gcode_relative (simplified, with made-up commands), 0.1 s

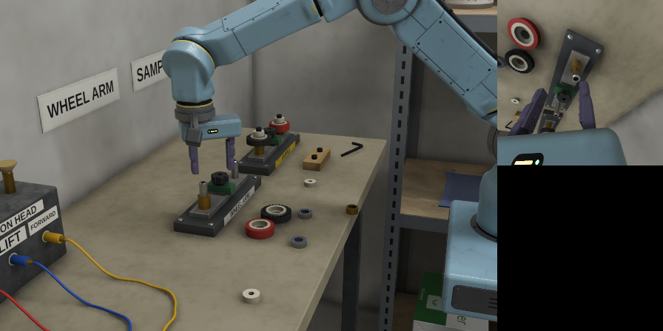R 613 240 964, 1 0 -100, 81 58 0, 53. Camera 190 1119 1337, 33 -87 -36, -94 -34 -3

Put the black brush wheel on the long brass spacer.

G91 G1 X-8.6 Y-5.4 Z-0.1 A0.2 B0.0 C-3.7 S66.5
